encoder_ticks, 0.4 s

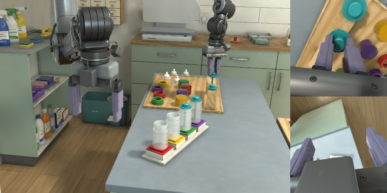R joints 1 1 30 114 0 -116 40, 369 -436 281, 0 0 -100, -94 -35 0, 94. L joints 66 85 -122 116 -37 -23 -109, 216 437 164, 0 0 -100, -63 -78 0, 22. Torso joints 718. Base. Camera 931 -965 605, -58 74 -35, 78 63 2
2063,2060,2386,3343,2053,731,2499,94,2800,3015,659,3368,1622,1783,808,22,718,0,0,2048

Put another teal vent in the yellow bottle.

2065,2061,2386,3342,2053,731,2500,94,2872,3087,764,3502,1412,1786,913,16,718,0,0,2048
